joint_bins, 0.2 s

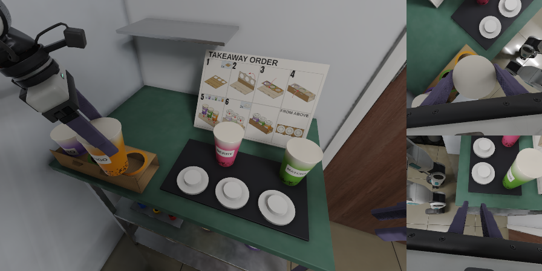R joints 10 70 3 121 -79 90 -45, 368 -284 142, 10 49 -87, 98 -20 0, 30. L joints 94 79 -74 120 -78 91 -3, 399 312 212, 19 -20 -96, -71 -70 0, 91. Torso joints 335. Base. Head 14 44. Camera 151 20 508, 70 17 -69, 23 -97 0

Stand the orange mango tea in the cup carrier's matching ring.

129 128 127 128 128 128 128 59 119 114 123 109 117 119 120 176 128 128 128 128 128 128
